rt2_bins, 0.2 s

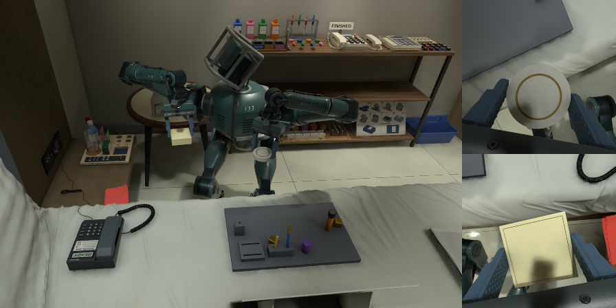R 389 -160 835, 24 12 -96, 46 -89 0, 74. L 387 163 809, 24 -7 -97, -31 -95 -1, 73. Base. Camera 1436 246 1547, -80 -16 -59, -22 97 4

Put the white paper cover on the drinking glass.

0 128 128 128 128 128 128 89 128 128 128 128 128 128 87 128 128 124
